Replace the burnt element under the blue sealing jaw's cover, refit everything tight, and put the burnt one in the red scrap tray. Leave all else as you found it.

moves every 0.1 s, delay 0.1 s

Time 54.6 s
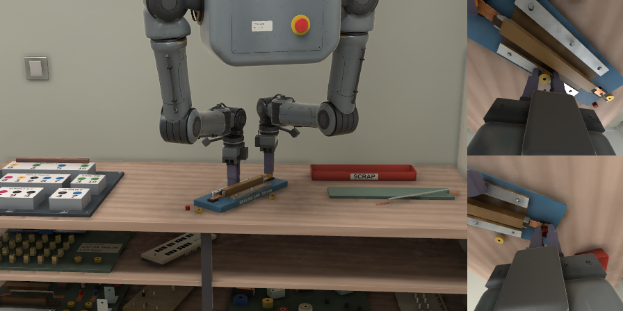C516 R525671802500600500518500598013e569607723 L496674781500600500474500404027e461606699

R501483500
R500483501
R501489500
R501493501
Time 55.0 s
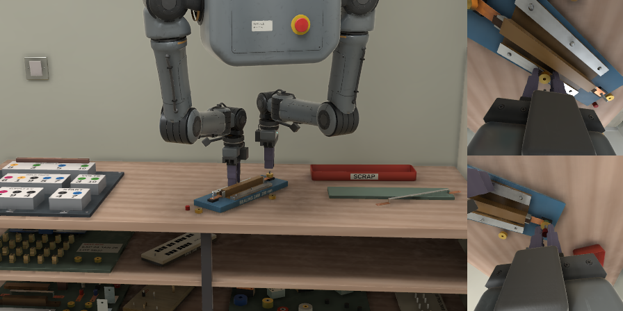C516 R525665801500600500518500598013e569607722 L496674781500600500473500404027e461606699

hold
R501499501
hold
hold
hold
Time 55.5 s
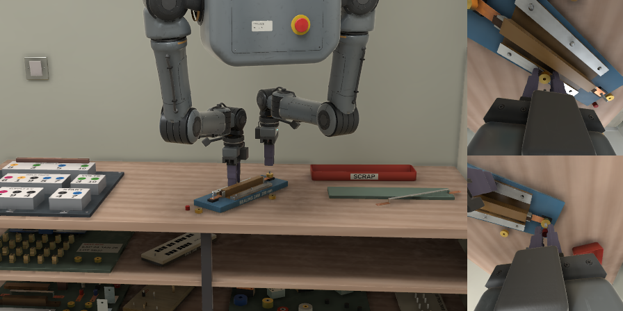C516 R525664801500600500518500598013e569607722 L496674781500600500473500404027e461606699

hold
hold
R501499502
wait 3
R514498506 L499508501
R527498511 L499504501
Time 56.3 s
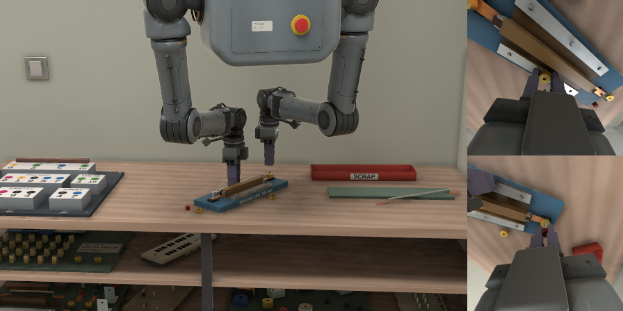C516 R525663801500600500518500598013e569607722 L496674781500600500473500404027e461606699

R536508513 L499501501
R536522512 L500498501501497500500
R529535510 L500498501501487500500
R518540507 L500499500500477500500
